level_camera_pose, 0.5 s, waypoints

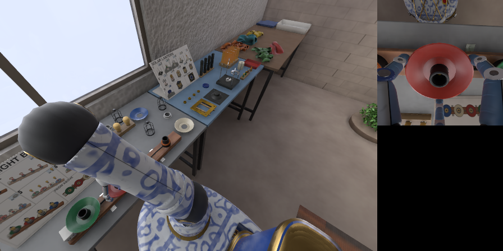R -335 709 254, -1 100 1, -92 0 -40, 124, tips 0 -74 147, 60 33 147, -60 33 147. Base. Camera 1601, 0 76 65, 100 0 0
R416677313499600501408500460124t500500500i500500500m500500500 B500500500

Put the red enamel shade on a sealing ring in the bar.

R416675314499600501408500460142t500491500i510507500m490507500
